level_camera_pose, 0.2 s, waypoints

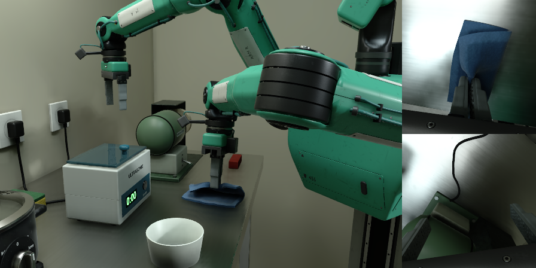R -249 148 1057, 0 100 0, -51 0 86, 110. L 38 307 828, -6 99 -15, 33 16 93, 4. Camera 351, 0 22 98, 100 -1 0
R438537514500600500449500586110 L510577457494599485533516593004

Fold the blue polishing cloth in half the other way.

L510580457495599489533512594000
